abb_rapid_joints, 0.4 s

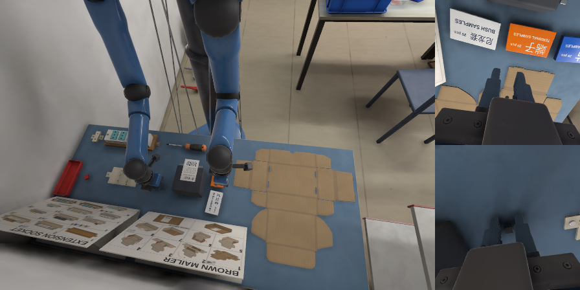R joints -36 18 72 0 -91 16, 460 55 18, -1 0 -100, 33 -94 0, 24. L joints 25 -13 126 0 -113 -95, 316 325 112, 0 0 -100, -94 -35 0, 24. Torso joints 744. Base. Camera 504 496 921, -34 -30 -89, -50 86 -10
T_ROB_R: MoveAbsJ [-35.5,18.5,72.0,0.0,-90.8,16.1], vmax, fine, tool0;
T_ROB_R: g_MoveTo 24.2;
T_ROB_L: MoveAbsJ [25.0,-13.3,126.0,0.0,-112.7,-94.6], vmax, fine, tool0;
T_ROB_L: g_MoveTo 23.7;
Set_torso [744.1];
Set_base [0.0,0.0,0.0];

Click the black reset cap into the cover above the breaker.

T_ROB_R: g_MoveTo 0.2;
